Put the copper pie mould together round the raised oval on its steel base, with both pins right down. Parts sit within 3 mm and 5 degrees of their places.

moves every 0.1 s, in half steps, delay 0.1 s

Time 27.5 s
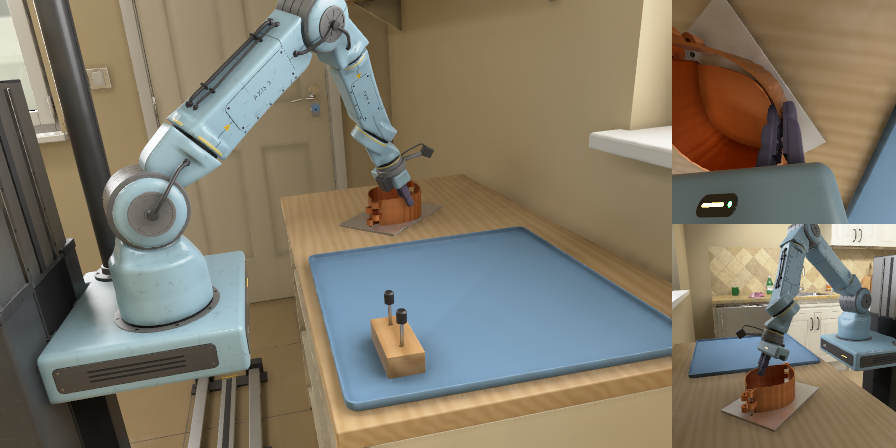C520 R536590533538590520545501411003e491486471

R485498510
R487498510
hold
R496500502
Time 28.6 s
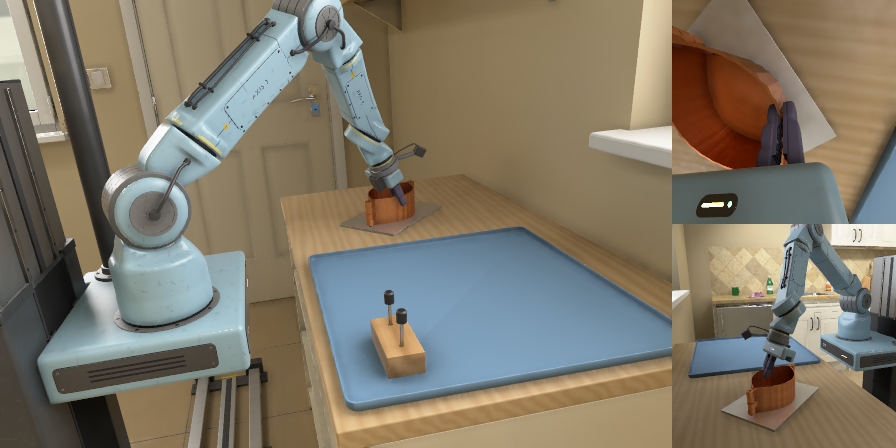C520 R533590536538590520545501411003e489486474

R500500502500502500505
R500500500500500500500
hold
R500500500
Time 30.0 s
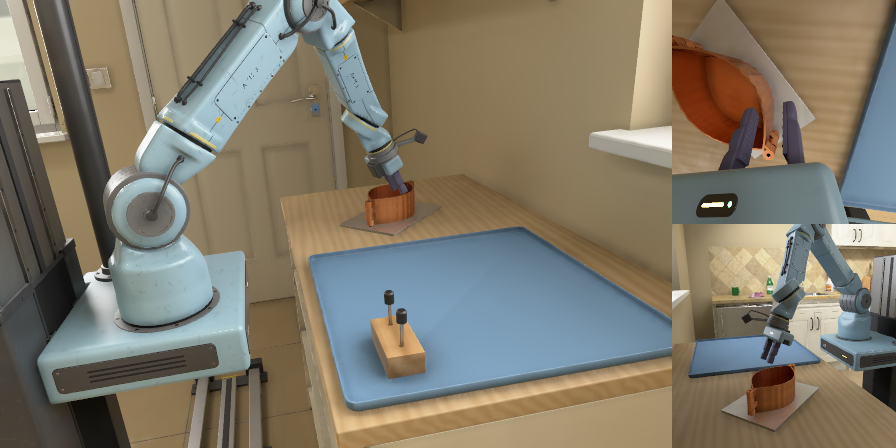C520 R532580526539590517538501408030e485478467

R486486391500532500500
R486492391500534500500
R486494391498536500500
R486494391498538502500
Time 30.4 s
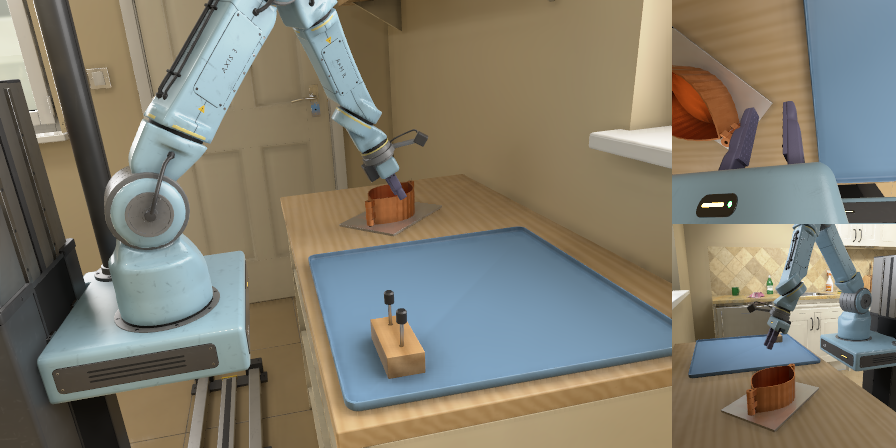C520 R529577502542590507515501401030e477468459

R485494395500538502500
R485496397500538500500
R485496401498538500500
R485496399498538500500
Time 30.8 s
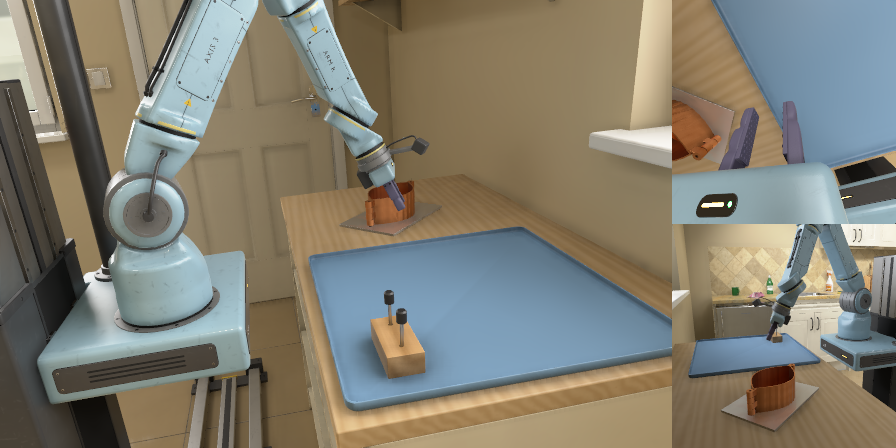C520 R525576479542591495486501401030e470462453

R485494401500536500500
R485494401500538500500
R486494403500538500500
R486496403498538502500
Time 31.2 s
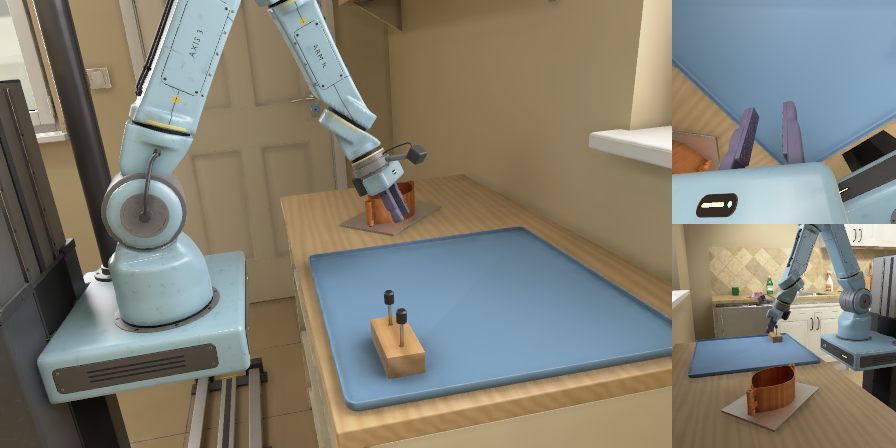C520 R522575458539591483459501409030e466459446

R485496399498538502500
R483496401500536500500
R483494399500536500500
R483494395500538500500
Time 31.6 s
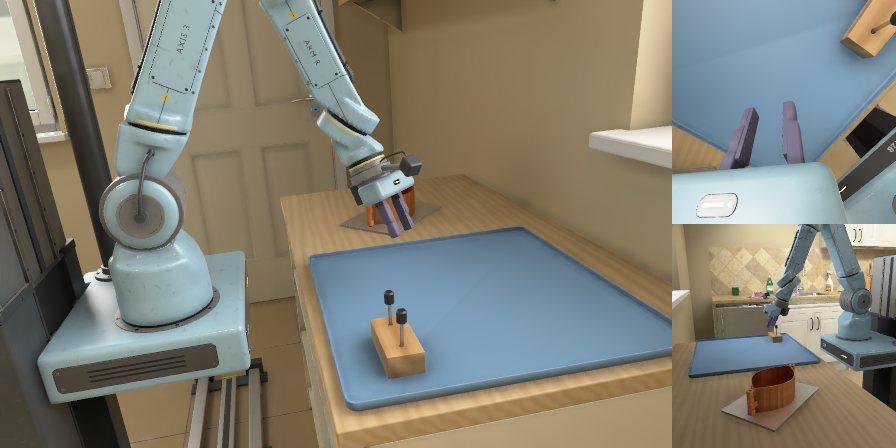C520 R519574436532591473435501424030e463457440

R484494393500538500500
R482494393498536500500
R480496390498534500500
R482500391500532500500
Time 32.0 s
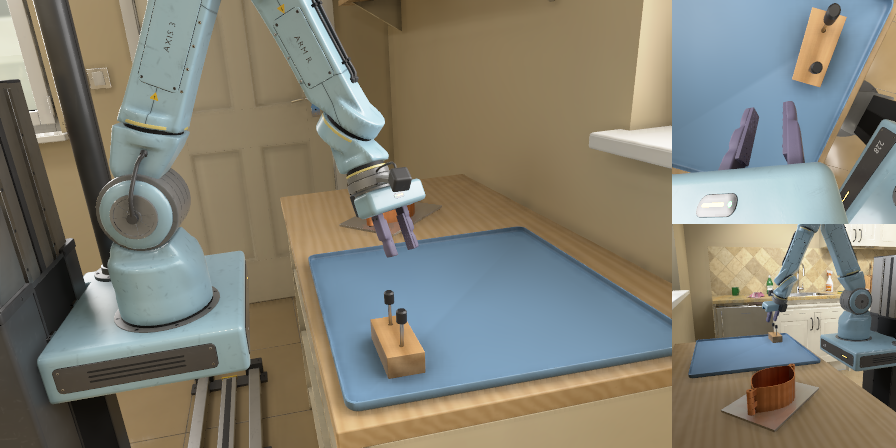C520 R515572413523591465417500444030e462456433

R483502397500530500500
R484506407500526502500
R489510433500516500500
R495514458
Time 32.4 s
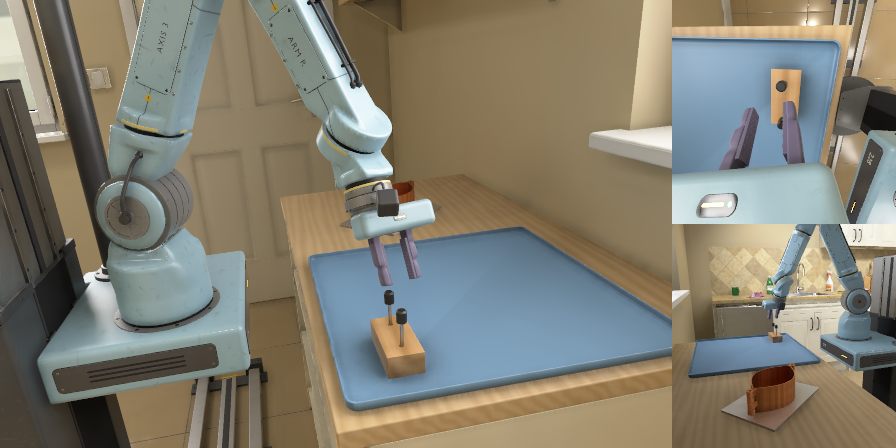C520 R511573392515591462407500463030e463456425

R498510482
hold
R498500500
hold
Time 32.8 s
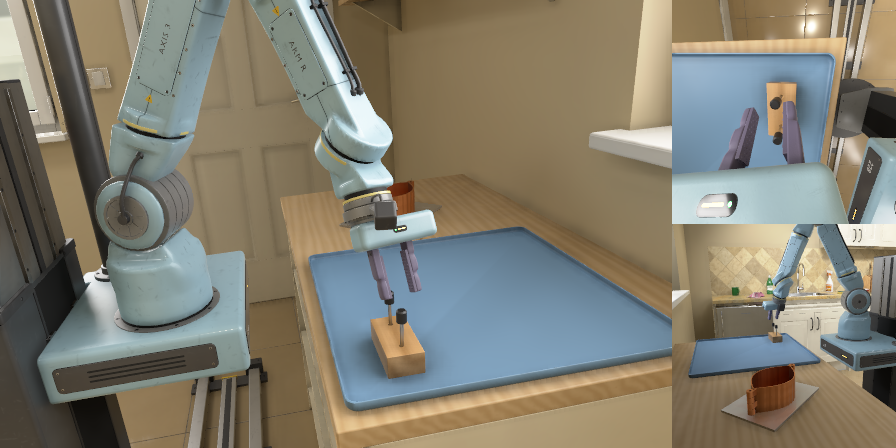C520 R511575388515591462407500464030e466458423

hold
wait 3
R502498500
hold
R502500500
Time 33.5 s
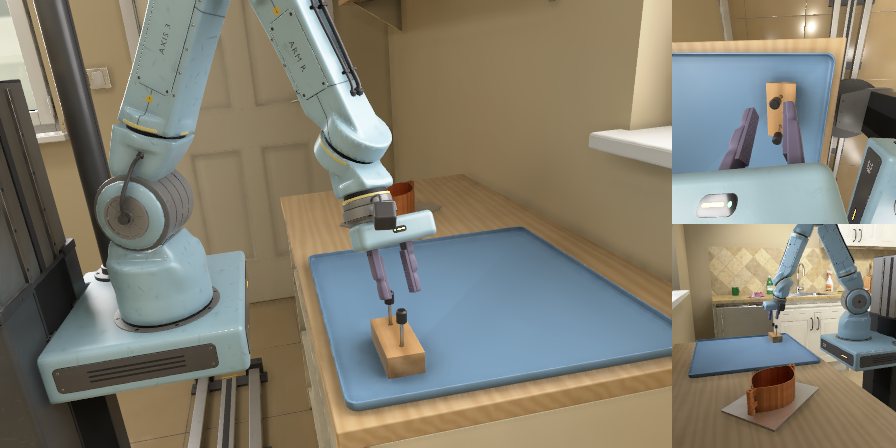C520 R511575388515591462407500464030e466458423

hold
hold
R502516502501500504500
R506534501501502506490
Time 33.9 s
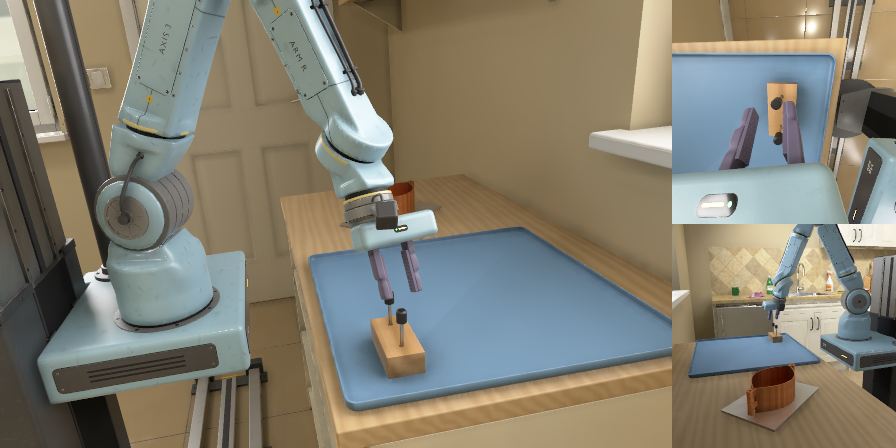C520 R511575388515591462407500464030e466458423

R508542503
R508534503500500502500
R504518503
R502506502
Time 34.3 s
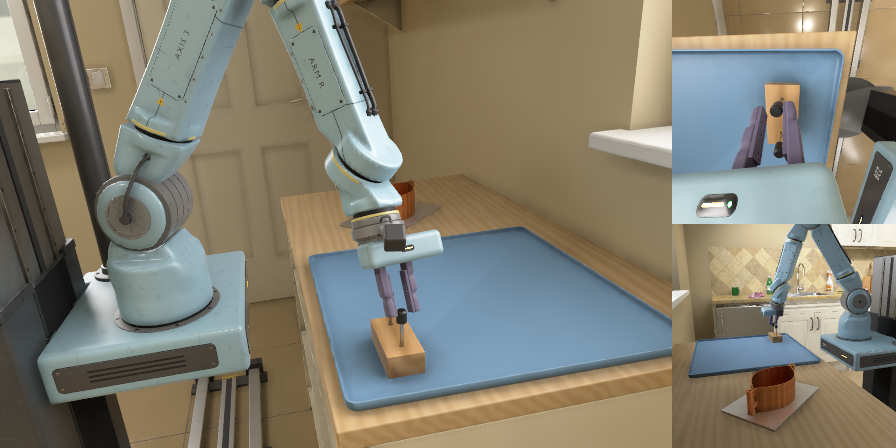C520 R512583389512592462407498464020e475462424

hold
R500500498500500500480
hold
hold
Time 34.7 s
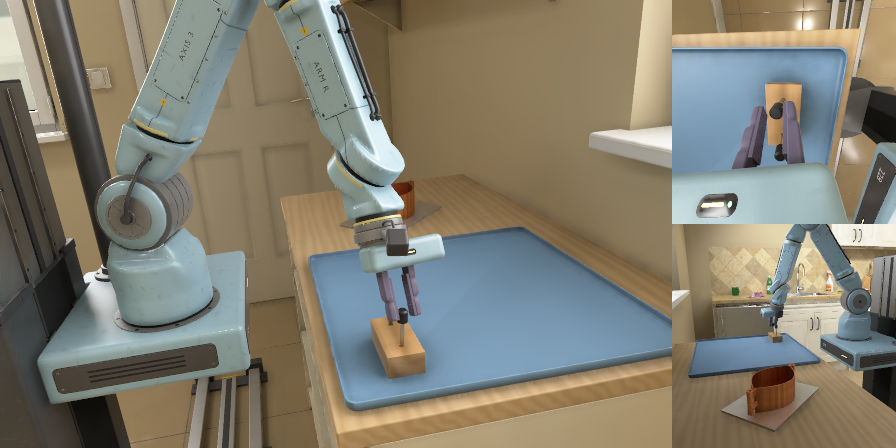C520 R513583389512592462407497464019e475463424

hold
hold
hold
hold
